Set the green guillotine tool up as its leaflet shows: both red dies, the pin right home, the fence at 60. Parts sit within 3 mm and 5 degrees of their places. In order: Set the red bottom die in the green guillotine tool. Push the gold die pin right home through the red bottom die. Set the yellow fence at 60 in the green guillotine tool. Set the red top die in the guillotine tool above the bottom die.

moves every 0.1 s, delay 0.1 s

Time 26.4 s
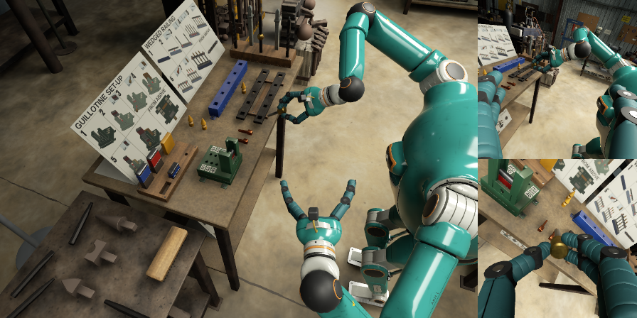C552 R526694448425559528484442580011t500485645i512513646m488514646e588646502 L534660352512507599597480489126t500575645i512426647m488426647e571714282

hold
hold
hold
hold
hold
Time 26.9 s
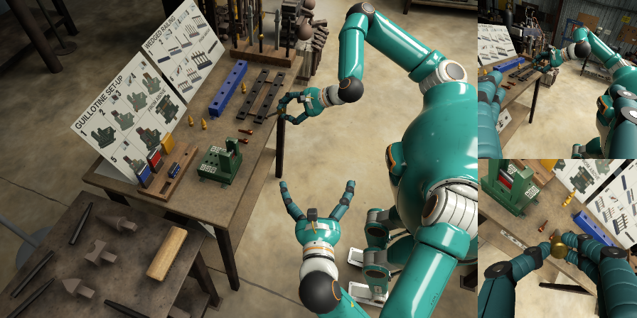C552 R526694447425559528484442580011t500485645i512513646m488514646e589646502 L533660352512507599597480489126t500575645i512426647m488426647e571714282

hold
hold
R499503496501500502500
R496506491502500504500
R492512485504500507500
R489517480505500510500
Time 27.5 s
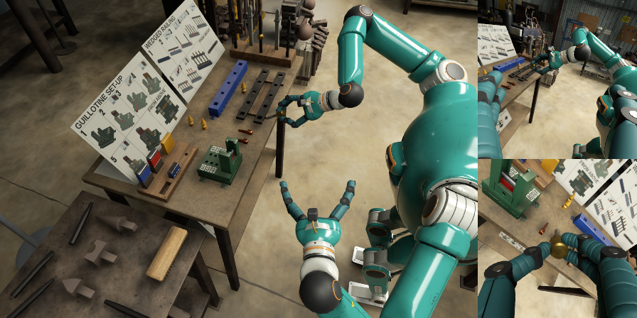C552 R524696445422556530487440579011t500485645i512513646m488514646e587647500 L533660352512507599597480489126t500575645i512426647m488426647e571714282

R486522474507500513500
R484524470507500515500e474515452
R484525467507500516500e478507444
R484524467508499516500e483504439
R484525468508499516500e487509435
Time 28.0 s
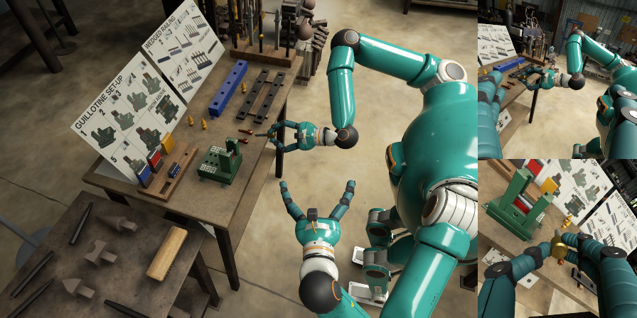C552 R516708430411530535504429570011t500485645i512513646m488514646e574653479 L533660352512507599597480489126t500575645i512426647m488426647e571714282

R484526469508500515500e491516435
R485525472507500514500e497517437
R486524477505499512500e501520446
R487524484504499508500e503520459
R489526491503500504500e503521471
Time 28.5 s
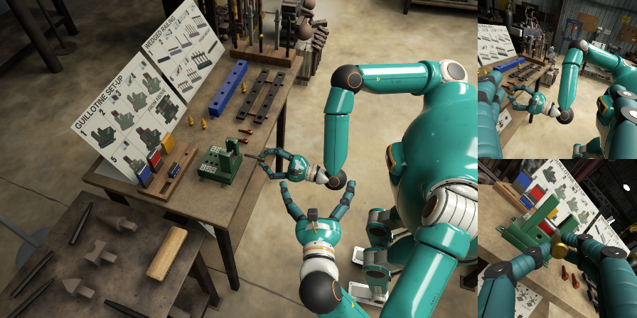C552 R507721416407502537522424560011t500485645i512513646m488514646e570661445 L533660352512507599597480489126t500575645i512426647m488426647e571714282

R492523498501500502500e501520484
R494520501e500516494
R496514502
R497508501
R499505501
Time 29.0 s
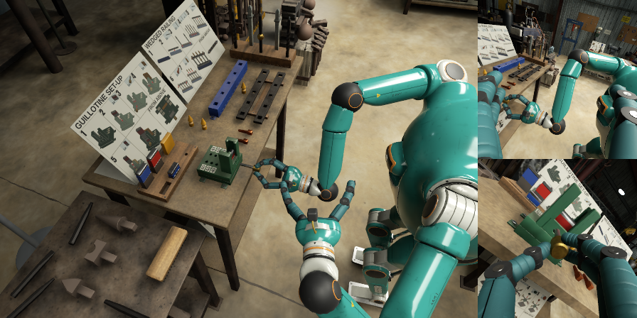C552 R503731415407499537525423559011t500485645i512513646m488514646e570671437 L533660352512507599597480489126t500575645i512426647m488426647e571714282

hold
hold
R499499501
R498499501
R497500502
R496500503
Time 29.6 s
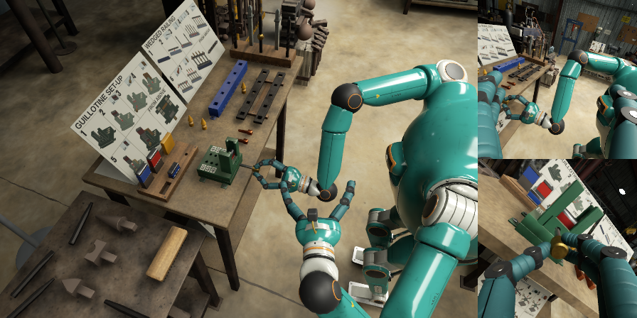C552 R502732416407499537524423559011t500485645i512513646m488514646e570672437 L533660352512507599597480489126t500575645i512426647m488426647e571714282

R495500504501500500500
R494500504
R493500504
R492500504500501500500
R491500504
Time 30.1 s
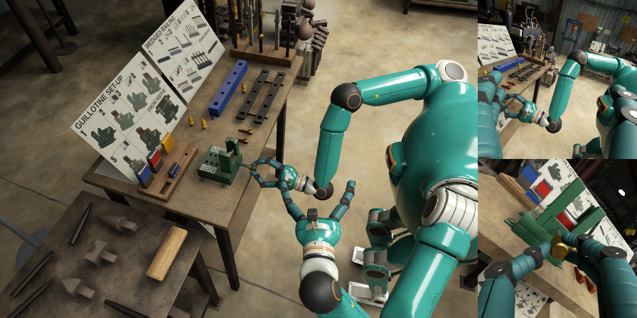C552 R499732418407499537524423559011t500485645i512513646m488514646e570672438 L533660352512507599597480489126t500575645i512426647m488426647e571714282

R490500504
R488499504
R488500505
R488500505
R487499505
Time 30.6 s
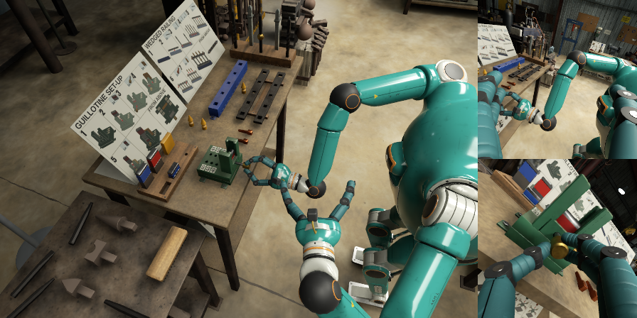C552 R494732420407499538525423558011t500485645i512513646m488514646e569674439 L533660352512507599597480489126t500575645i512426647m488426647e571714282

R488499504
R490499504
R492499503
R494499503
R496499502
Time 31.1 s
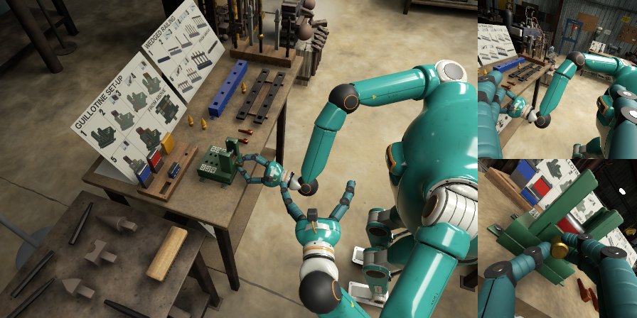C552 R488732422407499538525423558011t500485645i512513646m488514646e569675440 L533660352512507599597480489126t500575645i512426647m488426647e571714282

R497499501
R497499501500500500500
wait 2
R498499501t500510496i500492497m500492497
R499499501t500499500i500499500m500499500
Rt500498500i500501500m500501500
Rt500498500i500503500m500503500
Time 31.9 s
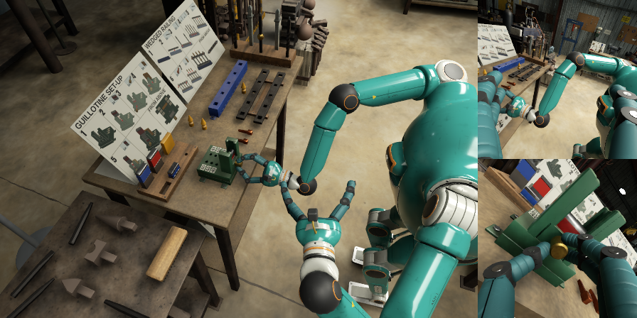C552 R487732422407499537524423558013t500483645i512513646m488514646e569675440 L533660352512507599597480489126t500575645i512426647m488426647e571714282

Rt500497500i500504500m500504500
Rt500493500i500510500m500509500
Rt500491500i500510500m500509500
hold
R503501498t500497500
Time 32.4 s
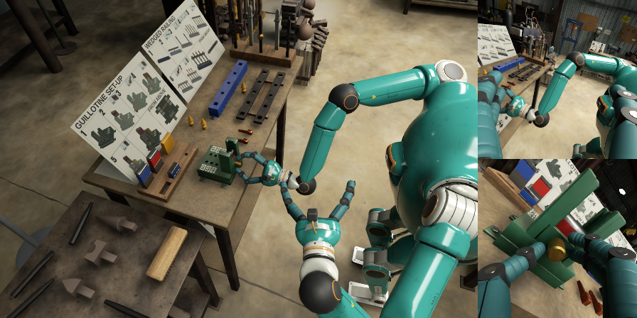C552 R487732423407499537525423558030t500475645i512522646m488523646e569675440 L533660352512507599597480489126t500575645i512426647m488426647e571714282

R507501497
R512500495t500501500
R516498494500500499500t500503500i500497500m500497500
R517495493500499497500t500501500i500500501m500500501
R514491495500498495500t500508498i500494499m500494499
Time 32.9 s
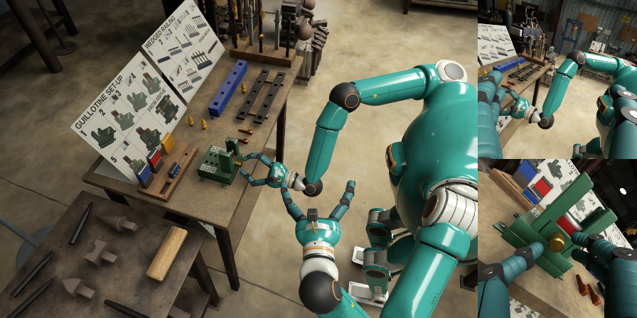C552 R493731420407500537523422559032t500474645i512524646m488524646e569673440 L533661352512507599597480489126t500575645i512426647m488426647e571714282

R509486497500497491500t500502500i500498500m500498500
R505481499500496487500t500507498i500493498m500494498
R501477501500495485500t500514495i500488496m500488496
R499476501500495484500t500501500i500498500m500498500
R498475501500495483500t500495503i500504502m500503502
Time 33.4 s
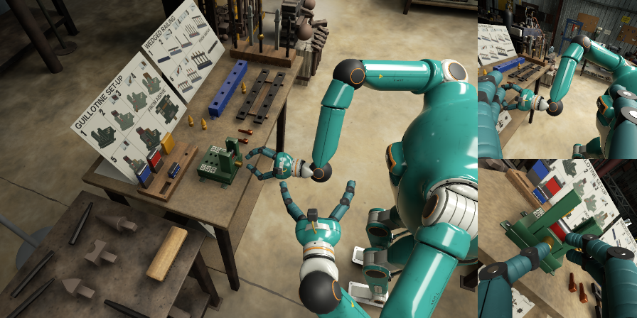C552 R496723419407520530502420560012t500485642i512515644m488516644e571657446 L533660352512507599597480489126t500575645i512426647m488426647e571714282

R498475501499494483500t500491504m500507503
R498474502499494483500
R498475502500495484500
R497475502500495484500i500501500
R497475502500494483500
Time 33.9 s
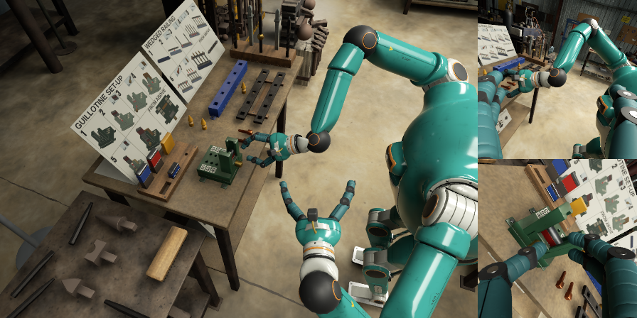C552 R496710420415548521472424559026t500478646i512521647m488521647e577638458 L533660352512507599597480489126t500575645i512426647m488426647e571714282

R498475502500494483500
R498476502500494483500
R498479501500495485500
R498482501500496487500
R499488501500497491500
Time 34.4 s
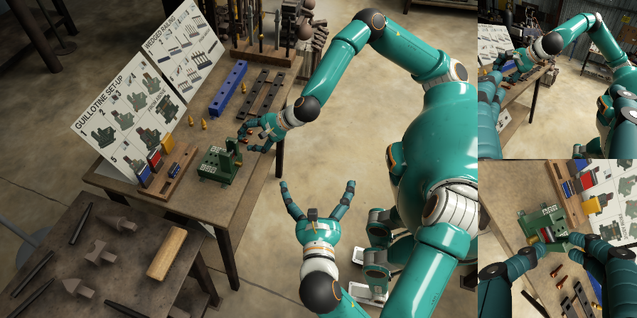C552 R495698420430570513446437555026t500478646i512521647m488521647e582630465 L533660352512507599597480489126t500575645i512426647m488426647e571714282

R500492501499498494500e501499502
R500496500e501498499
R500498500500499499500
hold
hold
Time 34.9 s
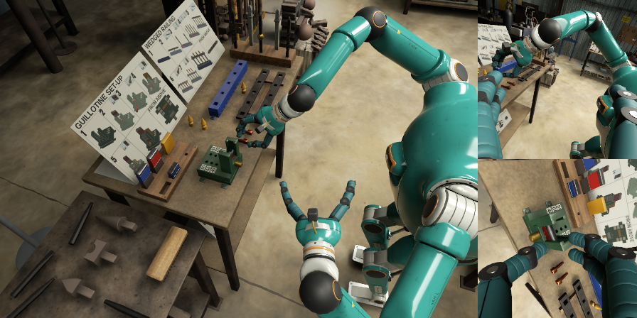C552 R495694420436576510440441554026t500478646i512521647m488521647e582630466 L533660352512507599597480489126t500575645i512426647m488426647e571714282

hold
hold
B502501500
B508505499
B517510499
B526515498
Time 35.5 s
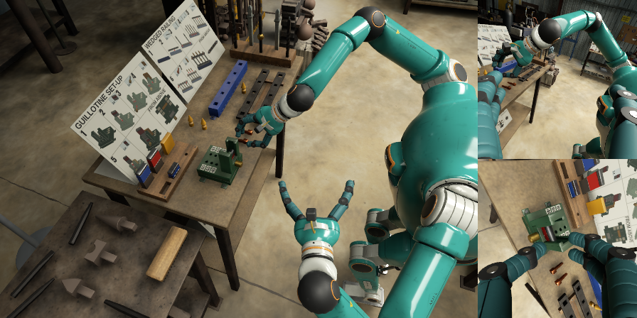C552 R493694420435576510440441554026t500478646i512521647m488521647e581630466 L531660352512507599597480489126t500575645i512426647m488426647e570714282

B534520498
B541524497
B547528497
B552531496
B556533496
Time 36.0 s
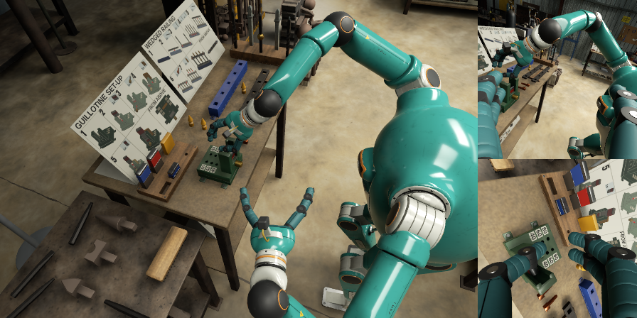C552 R469694416435576511440441555026t500478646i512521647m488521647e560630462 L507660348513507599597480488126t500575645i512426647m488426647e547714278

B559534496
B559534496
B558534496
B556533496
B553531496
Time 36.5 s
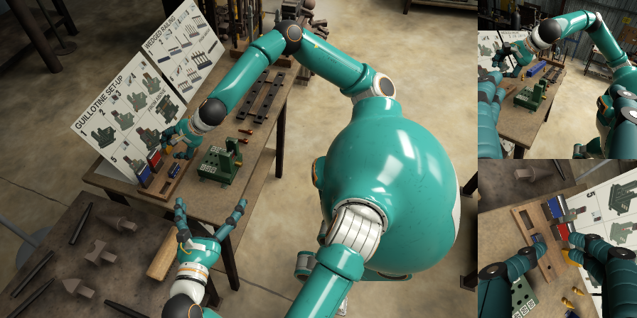C552 R433695412436576512441441556026t500478646i512521647m488521647e525630456 L469661343515507599597480487126t500575645i512426647m488426647e509714272

B549529496
B543525497
B537521498
B529517498
B521512498
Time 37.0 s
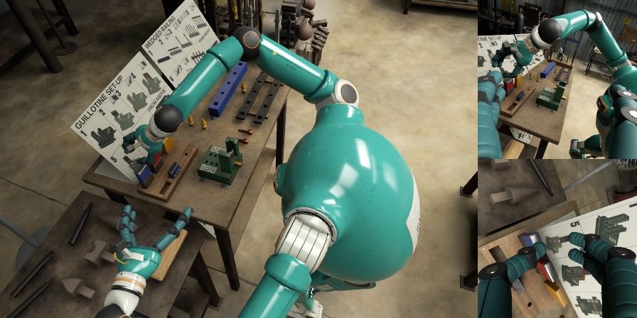C552 R406695408436576512442442556026t500478646i512521647m488521647e497630452 L441661339516507598597480486126t500575645i512426647m488426647e479714268

B512507499
hold
hold
R503500504498499500500 B500500500
R503502508496497499500
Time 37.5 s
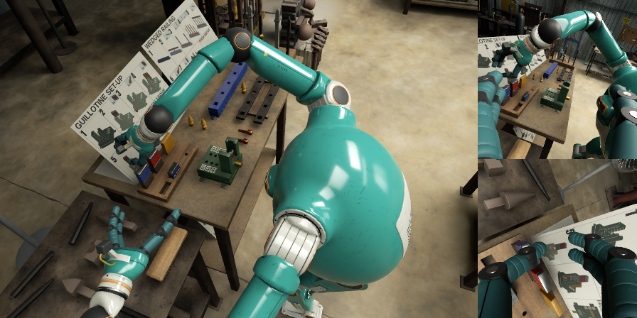C552 R402695408436576512442442556026t500478646i512521647m488521647e491630451 L437660339516507598597480485126t500575645i512426647m488426647e472714267

R503504515493495498500
R507504521491493498500
R510505527488491497500
R511506530486490496500
R511508532485490496500
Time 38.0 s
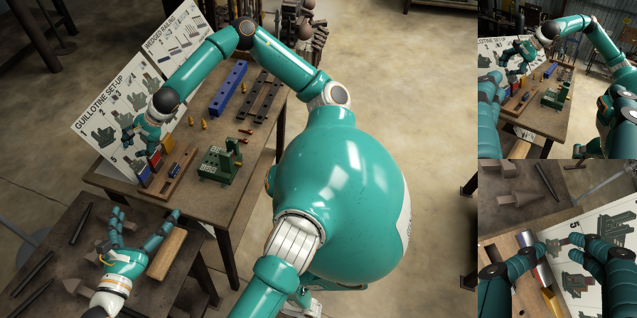C552 R405697418439579492433454558026t500478646i512521647m488521647e495632468 L437660338516507598597480485126t500575645i512426647m488426647e472714267

R511508531485489496500
R511508531485489496500
R511507532485489496500
R511507532486489496500
R511508531486489496500
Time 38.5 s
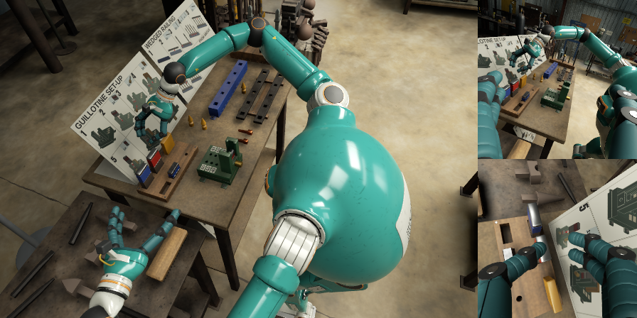C552 R411700434449575459419475554026t500478646i512521647m488521647e505647494 L437660339516507598597480485126t500575645i512426647m488426647e472714267

R511508530485489496500
R511508530485489496500
R511508529485489497500
R511510527486490497500e504525508
R509514522489492497500
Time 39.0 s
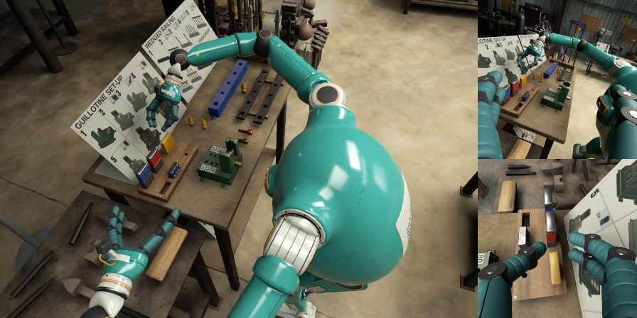C552 R418704449464563431409493541026t500478646i512521647m488521647e512666506 L437660339516507598597480485126t500575645i512426647m488426647e472714267

R506517516492494498500
R504521509495496499500
R502520504497498499500
R500516502
R500510500
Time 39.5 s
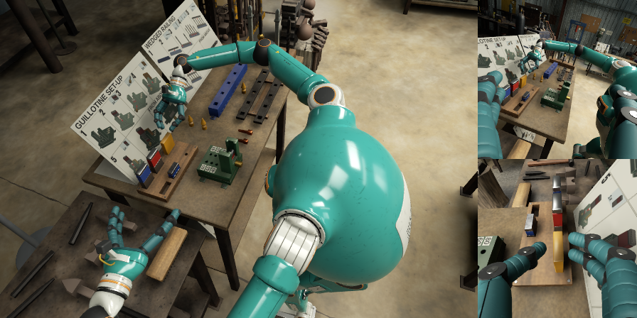C552 R421713455472555421406500534026t500478646i512521647m488521647e512676507 L437660339516507598597480485126t500575645i512426647m488426647e472714267

R500505500
hold
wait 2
R500501499
R499503498
R499506497500501501500
